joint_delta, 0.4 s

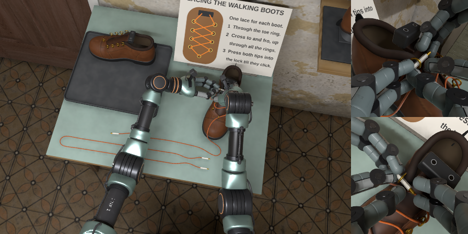R joints 70 -22 48 -5 -85 61, 761 18 898, 52 22 -83, 66 -71 23, 8, tips 0 -13 146, 12 12 146, -12 12 146. L joints 62 2 43 65 -76 36, 769 57 879, 37 -86 -35, -85 -46 24, 0, tips 0 5 146, 12 -3 147, -12 0 147. Torso joints 489. Base. Camera 142 16 2144, 35 11 -93, 32 -95 1

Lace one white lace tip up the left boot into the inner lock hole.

R487502519507500512501t500500500i500500501m500500500 L501499497500502498501t500493497i500506497m500503499 B500500500
